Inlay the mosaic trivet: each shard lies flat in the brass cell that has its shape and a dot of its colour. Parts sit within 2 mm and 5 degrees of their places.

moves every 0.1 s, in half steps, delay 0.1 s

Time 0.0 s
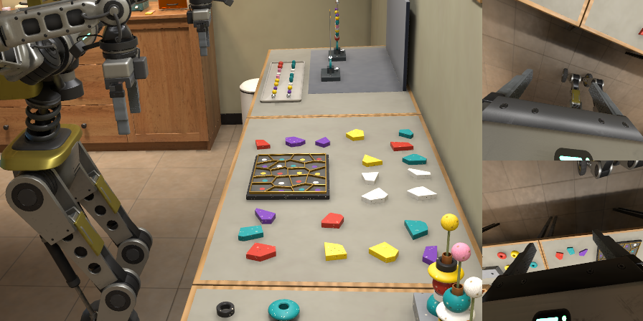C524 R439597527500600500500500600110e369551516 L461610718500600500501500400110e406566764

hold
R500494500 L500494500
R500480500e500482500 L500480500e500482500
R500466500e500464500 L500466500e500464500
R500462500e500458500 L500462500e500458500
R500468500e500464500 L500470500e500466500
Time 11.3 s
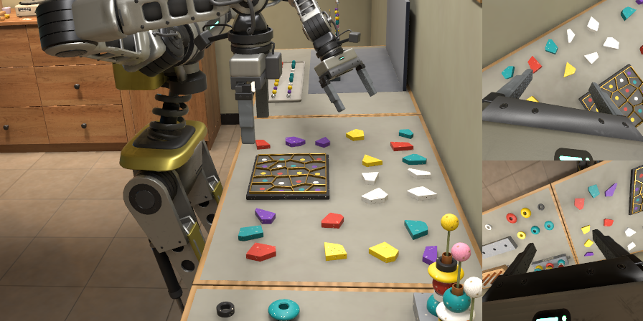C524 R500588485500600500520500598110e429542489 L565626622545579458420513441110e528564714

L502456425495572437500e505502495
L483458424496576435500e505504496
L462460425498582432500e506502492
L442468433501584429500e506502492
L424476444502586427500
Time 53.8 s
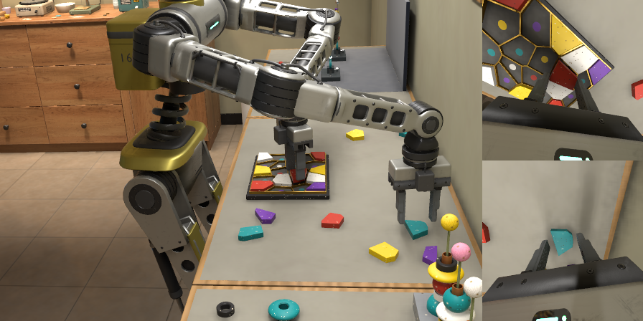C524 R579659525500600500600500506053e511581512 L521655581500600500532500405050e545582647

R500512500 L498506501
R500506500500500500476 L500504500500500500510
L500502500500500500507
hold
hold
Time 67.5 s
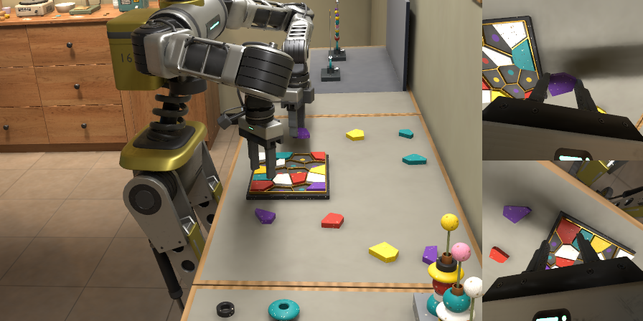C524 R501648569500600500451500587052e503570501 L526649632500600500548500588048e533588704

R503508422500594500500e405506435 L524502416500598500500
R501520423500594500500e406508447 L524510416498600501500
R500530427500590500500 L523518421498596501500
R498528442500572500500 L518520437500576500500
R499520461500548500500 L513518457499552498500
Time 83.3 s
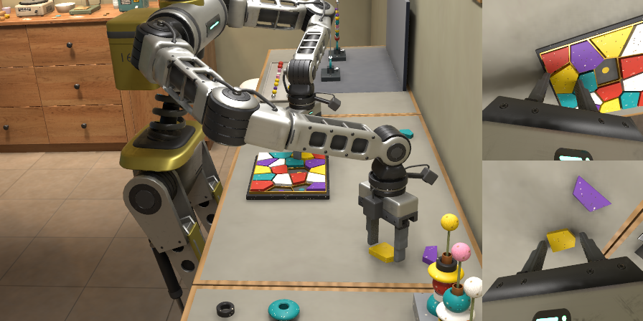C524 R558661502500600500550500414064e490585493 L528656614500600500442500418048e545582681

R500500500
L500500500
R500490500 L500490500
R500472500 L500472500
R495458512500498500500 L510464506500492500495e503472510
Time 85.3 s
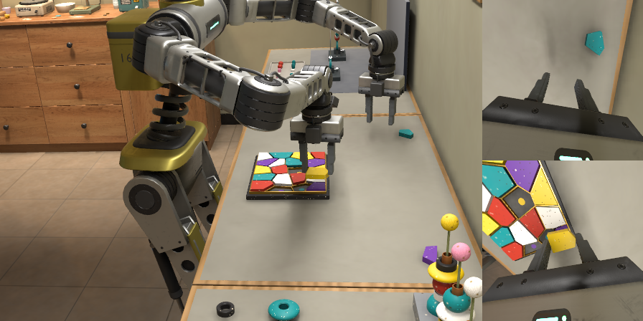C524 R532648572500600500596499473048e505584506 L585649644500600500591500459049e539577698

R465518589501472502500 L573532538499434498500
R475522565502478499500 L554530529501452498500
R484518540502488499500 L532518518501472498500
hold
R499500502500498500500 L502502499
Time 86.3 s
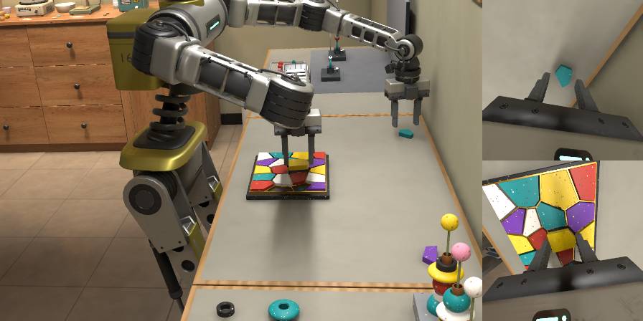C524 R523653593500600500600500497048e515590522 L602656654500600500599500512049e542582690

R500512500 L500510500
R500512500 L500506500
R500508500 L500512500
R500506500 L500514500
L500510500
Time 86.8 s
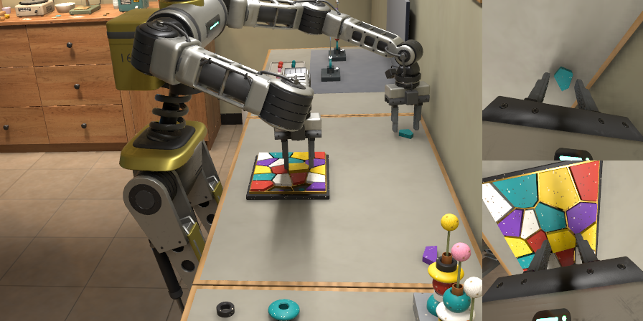C524 R523656593500600500600500497048e514591522 L602659654500600500599500511049e542584688

R498502501500500500510 L500504500500500500476
R498500501500500500506
R500500500
hold
R500490500 L500490500
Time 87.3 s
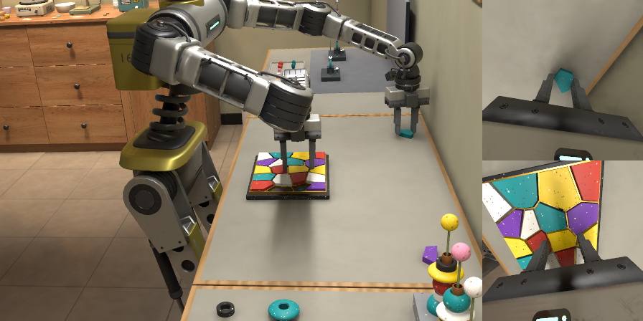C524 R523657593500600500600500497054e514591522 L602661654500600500599500511034e542584688

R500472500 L500472500
R507464488500500500486 L491458490500494500500
R518466468500502500500 L473454472500484500500
R532476443500504500500 L455460450500470500500
R546490419500506500500 L436470429501458502500
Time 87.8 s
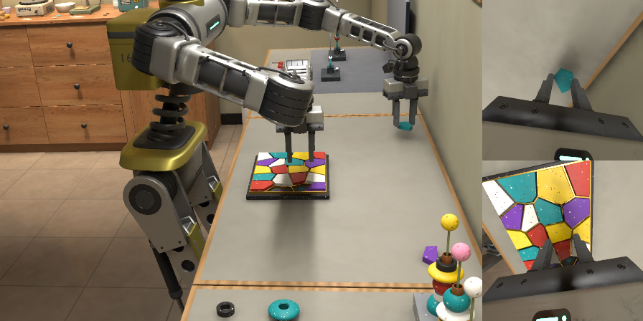C524 R525650590500600500600500496040e514587519 L599653651500600500599500517034e542580691

R555498406500506500500 L425482417501450502500
R555500401500506500500 L422492414500448500500
R555500401500508500500 L420498416500446500500e509498479
R555500401500508500500 L420502416499446502500e512498470
R556500403500506500500 L422500414498446501500e513506459
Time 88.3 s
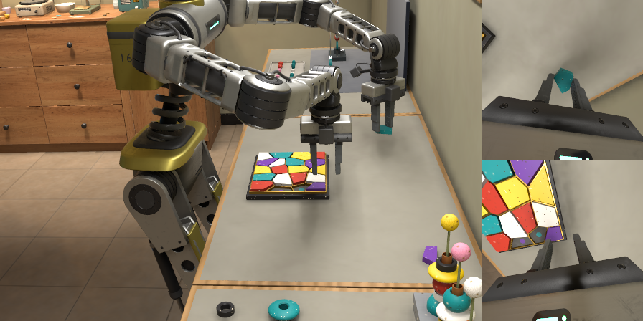C524 R539649565500600500600500490040e503582503 L579649629501600501581499559034e543578690

R556500403500506500500 L422500414500446500500
R555500401498508499500 L422500414500448500500
R555500401498508499500 L422500414501448502500
R558500403500506500500 L422500414498446501500
R556500403500506500500 L420500416498446501500
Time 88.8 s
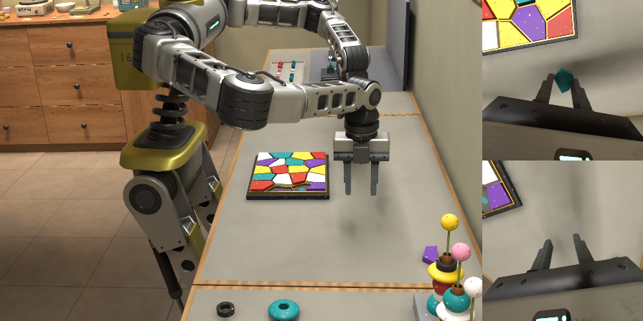C524 R554649537500600500599500483040e496580497 L557648606500600501543499590034e546581676

R556500403499508498500 L422500416500446500500
R556498403499508498500 L422500416501448502500
R553506406498506501500 L425504419500450500500
R550518413498506501500 L431508424500452500500
R547526422 L437514430498456501500
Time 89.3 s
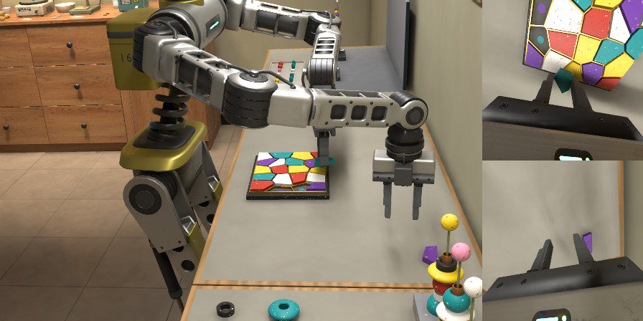C524 R569649510500600501597501477040e499580499 L536649583500600500495500600034e545586654

R537528438499504498500 L449520446498466501500
R525526456 L464522462500476500500
R512514478 L482512480500486500500
R505504495
hold
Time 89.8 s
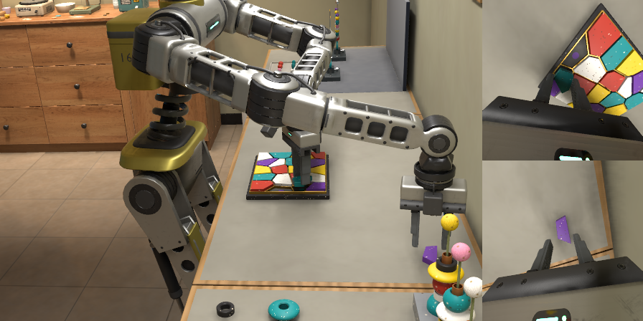C524 R577655495500600501597500474040e509584510 L523653570500600500467500594034e540591639

hold
R501514502 L500508500
R500526500500502500500 L501514502
R500526500 L502514501
R500520500 L502510499
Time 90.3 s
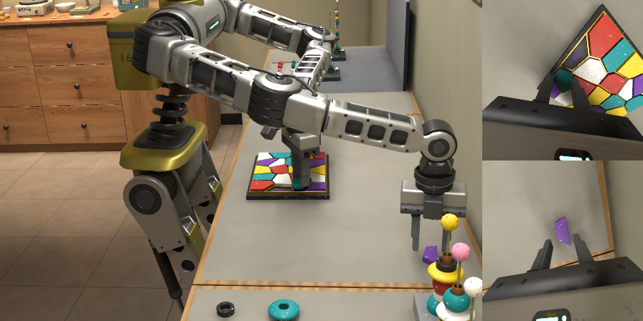C524 R577658495500600500596500473040e509585511 L523655570500600500467500594034e540592640

R500512500 L500506500
R502506501500500500476 L500502500500500500510
L500502500500498500506
hold
hold
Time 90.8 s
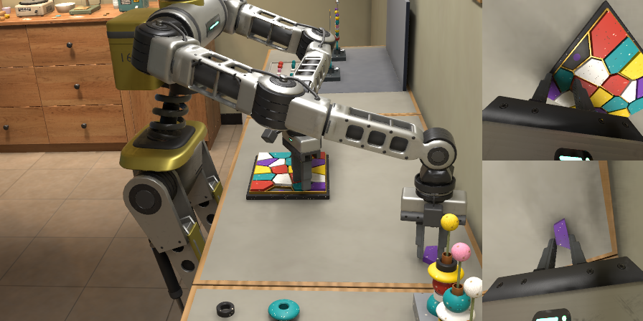C524 R578661495500600500596500473025e511587514 L524656570500600500466500594040e540593640

R498498499 L500496500
R498482499 L500480500
R499464502 L501466502500502500540
R486456516500508500500 L500466516500504500540
R471458531500518500500 L503472534500506500540
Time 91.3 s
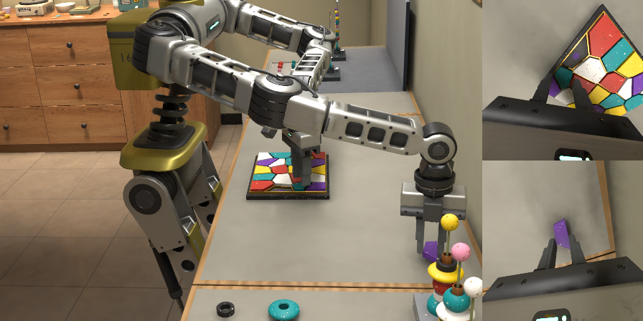C524 R577657496500600500596500473025e509585511 L524652570500600500467500594051e540591640

R453466548501526502500 L504482551500510500530e519482547
R439474565501534502500 L505492563500514500500
R432484575500540500500e450480454 L506494573500514500500
R425492581502544499500e454486463 L508486581500516500500
R420498587502546501500 L507480585502516499500
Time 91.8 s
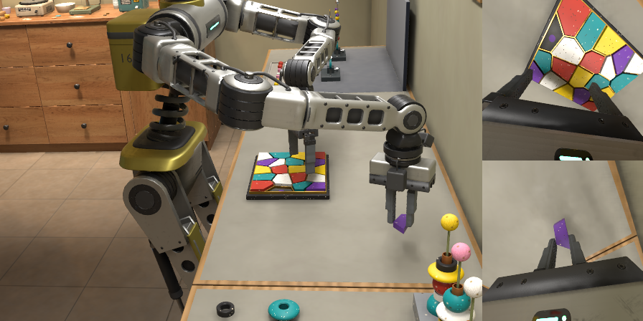C524 R564649510500600499586499448025e495579495 L525648584500600499476501597110e545587654

R420502587502546501500 L507480585502516499500
R420502587502546501500 L509480585500518500500
R420502587501546502500 L508480587501518502500
R420502587501546502500 L508480587502516501500
R420502585502546501500 L509480585502516499500
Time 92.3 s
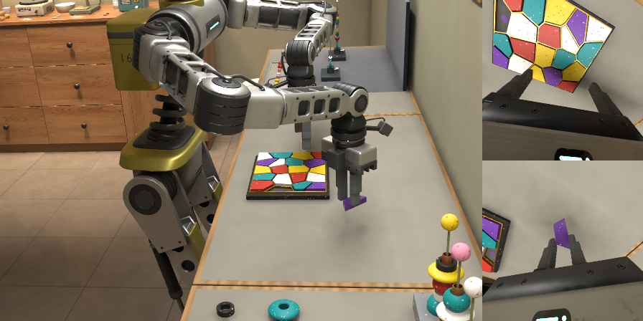C524 R543648533500600500556500417025e487579490 L527642608500600499493501600110e545582678

R422500584502546499500 L507480585500518500500
R422500584500548500500 L507480585500518500500
R420502587501548502500e529520523 L507480585502516499500
R420510585501546502500e535526530 L507480585502516501500
R429516574500542500500 L507482575501514502500
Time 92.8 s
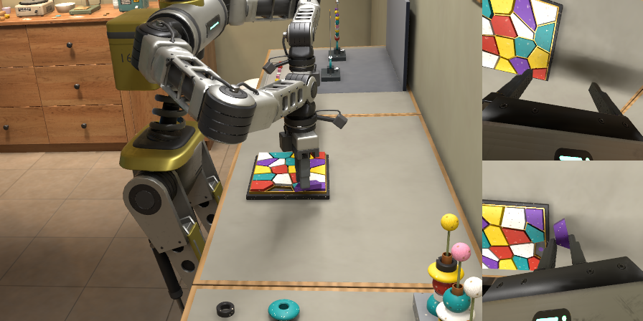C524 R521649557500600500515500401025e490584493 L530637632500600500509500600110e536576704

R447522556500532500500 L506486557500512500500
R469520536501520502500 L503492534502508499500
R487510514502510501500 L502496514
hold
R500500500500500500500
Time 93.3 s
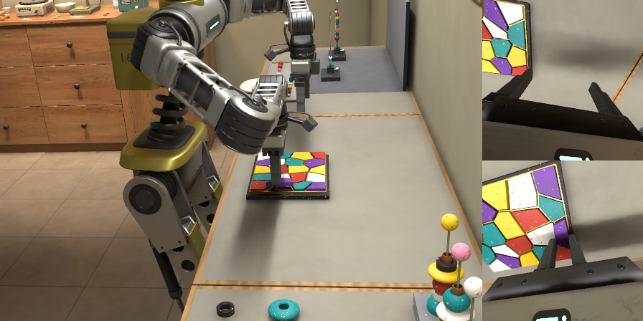C524 R509653570500600500490500401025e495592500 L531633645500600500518500598110e525573717

hold
hold
R499502498500502500500
R499506498
R498510501
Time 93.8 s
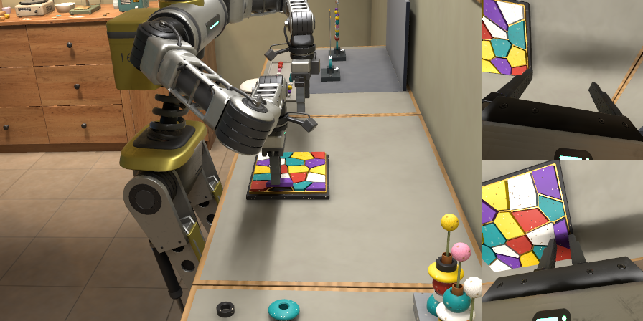C524 R509653570500600500489500401025e495592500 L531633645500600500518500598110e526573717

R500512500
R500510500
R500508500
R500506500
R500504500500500500510
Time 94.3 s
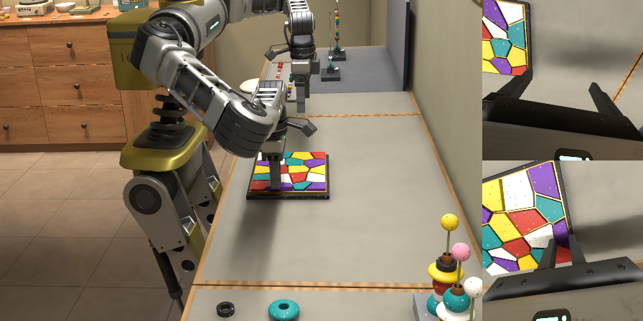C524 R508656570500600500489500401025e495593500 L531633645500600500518500598110e526573717

R500502500500502500507
hold
hold
R500496500
R500482500
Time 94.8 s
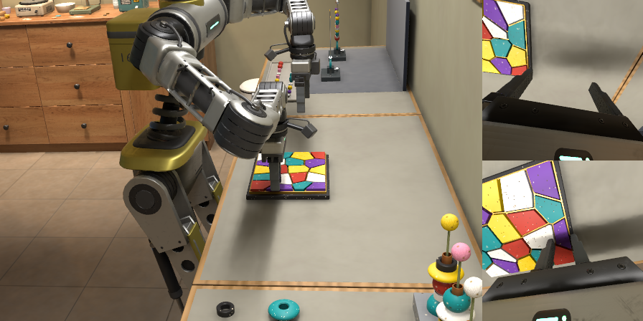C524 R508657570500600500488500401032e495594500 L531633645500600500518500598110e526573717

R501466496500500500540
R500464479500500500540
R501466460500500500540
R502460435500498500540 L500500500
R503450416
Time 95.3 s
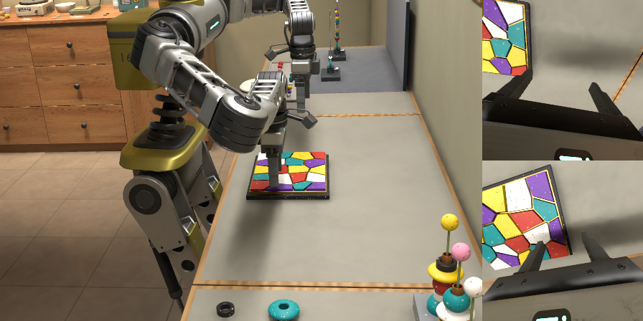C524 R509649566500600500488500401079e492589496 L531633645500600500518500598110e526573717

R505444407500500500500
R504446412
R503458431
R501472452
R501486475
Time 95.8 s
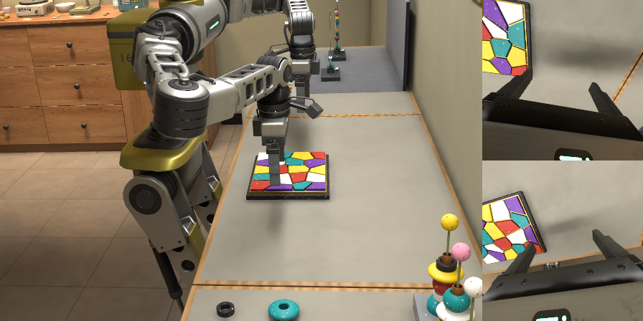C524 R509635543500600501488501401110e469576483 L531633645500600500518500598110e526573717

hold
hold
hold
hold
hold
hold
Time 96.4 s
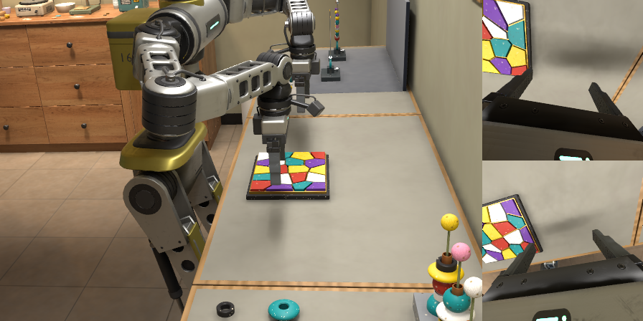C524 R509633540500600500488500401110e466575482 L531633645500600500518500598110e526573717

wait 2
R529500494
R561500489e538496510
R569500487
R561498487
R535498492
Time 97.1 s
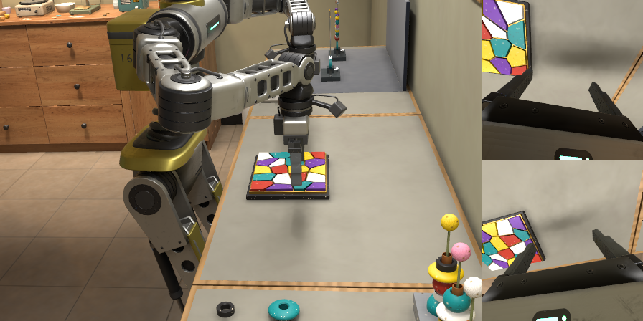C524 R521633538499600500488500401110e472575484 L531633645500600500518500598110e526573717

hold
hold
hold
hold
hold
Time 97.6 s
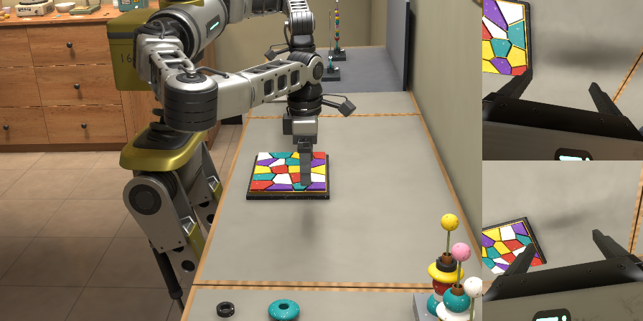C524 R524633537500600500488500401110e475575484 L531633645500600500518500598110e526573717

hold
hold
hold
hold
hold
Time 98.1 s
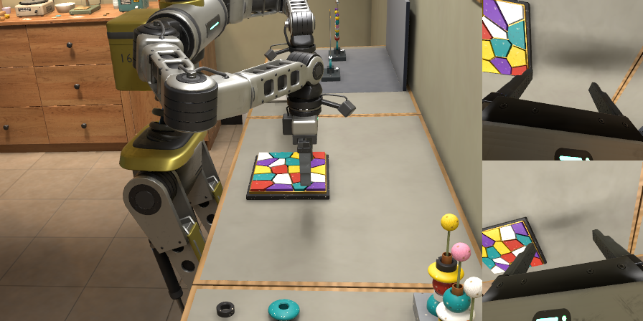C524 R524633537500600500488500401110e475575484 L531633645500600500518500598110e526573717

done
